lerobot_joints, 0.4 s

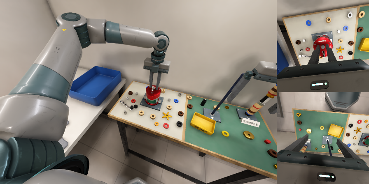R joints 101 44 -82 103 -79 103 -120, 586 -247 993, 0 0 -100, 0 100 0, 128. L joints 110 33 -109 99 105 -80 67, 616 170 912, 0 0 -100, 9 -100 0, 28. Torso joints 588. Base. Camera 131 37 1320, 66 33 -68, 44 -90 0
{"right_j1.pos": 101.2, "right_j2.pos": 44.4, "right_j3.pos": -82.4, "right_j4.pos": 103.0, "right_j5.pos": -78.6, "right_j6.pos": 102.9, "right_j7.pos": -119.5, "right_grip.pos": 100, "left_j1.pos": 110.0, "left_j2.pos": 33.3, "left_j3.pos": -108.7, "left_j4.pos": 99.1, "left_j5.pos": 105.3, "left_j6.pos": -80.2, "left_j7.pos": 66.8, "left_grip.pos": 22, "t1.pos": 588.4, "forward.pos": 0.0, "left.pos": 0.0, "turn_left.pos": 0.0}

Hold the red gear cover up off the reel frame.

{"right_j1.pos": 101.2, "right_j2.pos": 44.4, "right_j3.pos": -82.4, "right_j4.pos": 103.1, "right_j5.pos": -78.6, "right_j6.pos": 102.9, "right_j7.pos": -119.5, "right_grip.pos": 100, "left_j1.pos": 109.0, "left_j2.pos": 33.5, "left_j3.pos": -109.0, "left_j4.pos": 99.6, "left_j5.pos": 104.1, "left_j6.pos": -79.3, "left_j7.pos": 66.2, "left_grip.pos": 22, "t1.pos": 588.5, "forward.pos": 0.0, "left.pos": -0.1, "turn_left.pos": 0.0}
